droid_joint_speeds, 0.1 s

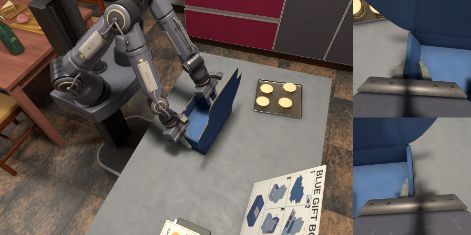R joints -43 65 -45 111 -33 -15 58, 535 -132 876, 54 -2 -84, -4 -100 0, 9. L joints -38 59 -34 104 -4 2 22, 545 97 892, 46 1 -89, -2 -100 -2, 34. Torso joints 584. Base. Camera 830 -576 1759, -37 48 -79, 86 50 -10

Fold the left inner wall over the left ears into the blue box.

[0.00, 0.00, 0.00, 0.00, 0.00, 0.00, 0.00, 0.94, 0.02, 0.09, -0.06, 0.18, 0.02, -0.55, 0.02, 0.93, 0.001, 0.000, 0.000, 0.00]
